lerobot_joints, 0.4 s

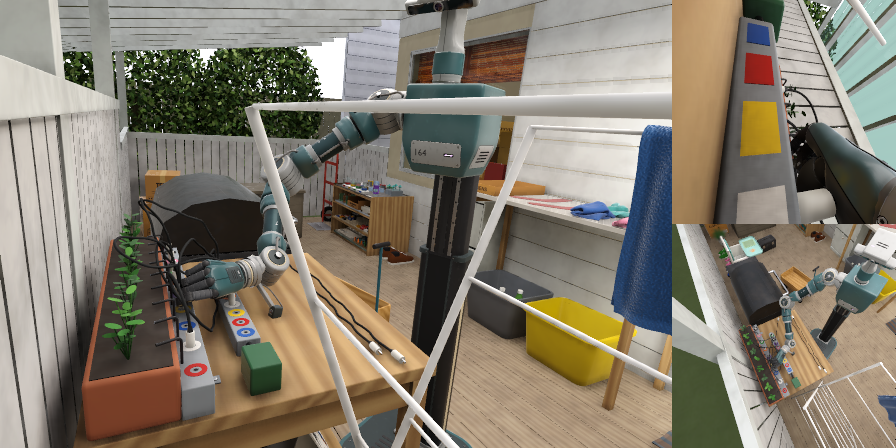R joints 45 38 -86 77 -57 -53 75, 678 -198 58, 79 -49 -36, 61 63 48, 0, tips 7 41 103, 18 60 107, 7 45 63, -10 44 56, -22 42 51. Torso joints 811. Base. Camera 1053 485 421, -76 -61 -25, -64 77 6
{"j1.pos": 45.3, "j2.pos": 38.3, "j3.pos": -85.7, "j4.pos": 77.0, "j5.pos": -56.6, "j6.pos": -53.4, "j7.pos": 75.0, "grip.pos": 0, "thumb_x.pos": 7.4, "thumb_y.pos": 41.3, "thumb_z.pos": 102.8, "index_x.pos": 18.3, "index_y.pos": 59.9, "index_z.pos": 107.1, "middle_x.pos": 6.7, "middle_y.pos": 44.9, "middle_z.pos": 62.7, "ring_x.pos": -10.0, "ring_y.pos": 43.5, "ring_z.pos": 56.5, "little_x.pos": -21.9, "little_y.pos": 41.6, "little_z.pos": 50.9, "t1.pos": 810.8, "forward.pos": 0.0, "left.pos": 0.0, "turn_left.pos": 0.0}

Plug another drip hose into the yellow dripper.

{"j1.pos": 43.8, "j2.pos": 37.1, "j3.pos": -86.5, "j4.pos": 74.1, "j5.pos": -59.8, "j6.pos": -54.6, "j7.pos": 77.6, "grip.pos": 0, "thumb_x.pos": 21.3, "thumb_y.pos": 64.3, "thumb_z.pos": 85.0, "index_x.pos": 25.3, "index_y.pos": 30.5, "index_z.pos": 85.2, "middle_x.pos": 6.7, "middle_y.pos": 44.9, "middle_z.pos": 62.9, "ring_x.pos": -10.1, "ring_y.pos": 43.1, "ring_z.pos": 55.7, "little_x.pos": -21.4, "little_y.pos": 41.5, "little_z.pos": 51.1, "t1.pos": 809.5, "forward.pos": -0.1, "left.pos": 0.1, "turn_left.pos": 0.1}
